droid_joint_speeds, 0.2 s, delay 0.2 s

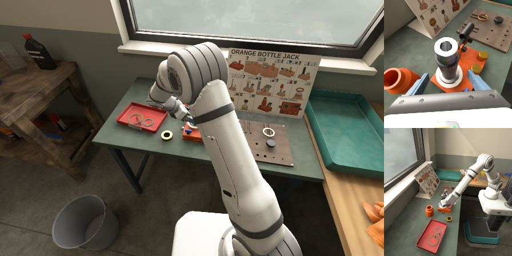R joints -36 41 97 -51 60 -52, 595 204 93, 34 -58 -74, -85 -52 1, 95. Torso joints 488. Base. Camera 1 156 684, 65 5 -75, 8 -100 0

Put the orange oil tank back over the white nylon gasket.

[0.15, 0.06, -0.67, 0.95, 0.15, -1.00, 0.14, 0.000, 0.000, 0.000, 0.00]
